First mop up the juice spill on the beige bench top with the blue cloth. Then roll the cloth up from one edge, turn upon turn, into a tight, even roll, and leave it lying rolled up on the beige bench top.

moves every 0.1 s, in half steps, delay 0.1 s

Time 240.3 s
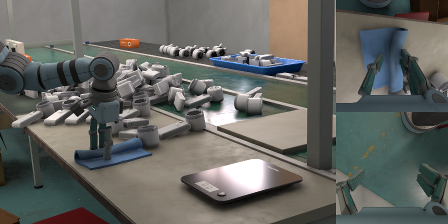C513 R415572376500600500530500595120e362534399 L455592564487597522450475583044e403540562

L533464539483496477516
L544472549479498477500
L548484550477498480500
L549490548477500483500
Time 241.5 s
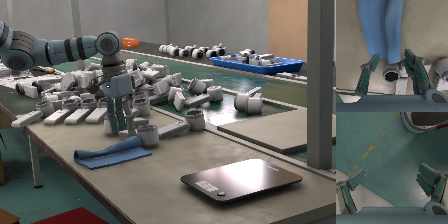C513 R415572376500600500530500595120e362534399 L469584579509600499446506584063e403528581

L507548508508492507492
L506552506509494505500
L501538503504498500489
L498518503
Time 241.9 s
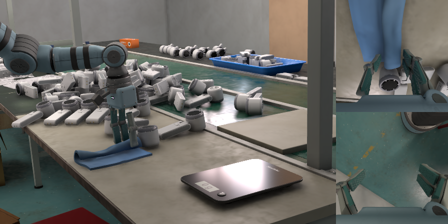C513 R415572376500600500530500595120e362534399 L470594580506600503443500582044e406530575

L494506506500500500486
L494500506
L494500506500500500490
L496498507501500498490
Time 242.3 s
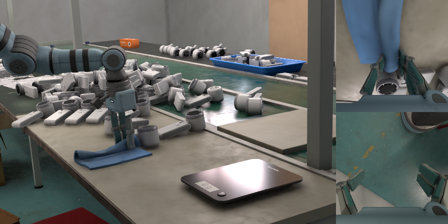C513 R414572376500600500530500595120e362534399 L469594581506600503443501582026e406531576

L496498507500500500492
L496500507
L497500505500500500500
hold
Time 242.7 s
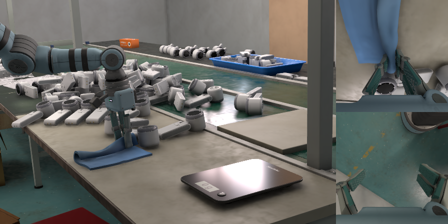C513 R415572376500600500530500595120e362534399 L468594582506600504443501582018e405530577

hold
hold
L501500498500500500510
L502500497500500500516
L502498497
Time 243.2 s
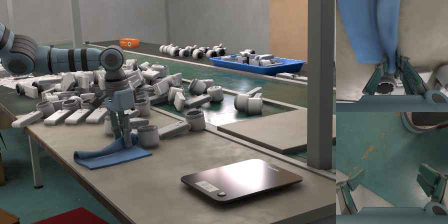C513 R415572376500600500530500595120e362534399 L468594582506600504443501582022e405530577

L501494498
L501484498
L500478500502500501490
L498484499505500503500
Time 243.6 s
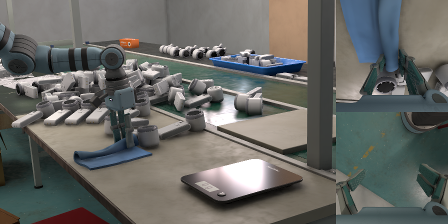C513 R415572376500600500530500595120e362534399 L468592582506600504443500582034e405530577

L500492500508500507490
L500498500510498508490
L501500498510498508490
L501502498507500504492
